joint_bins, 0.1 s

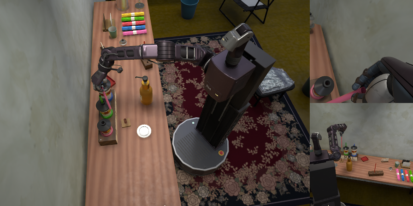R joints 128 -2 130 72 76 57 109, 604 -335 1226, -1 0 -100, 99 12 -1, 5, tips 12 29 105, 20 44 105, 5 49 105, -8 34 53, -17 34 48. Torso joints 766. Base. Camera 773 363 2160, -31 -42 -85, -80 59 -1

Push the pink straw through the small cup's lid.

119 128 126 108 126 130 145 7 128 128 128 128 128 128 128 128 128 128 128 128 128 128 128 128 128 128 128
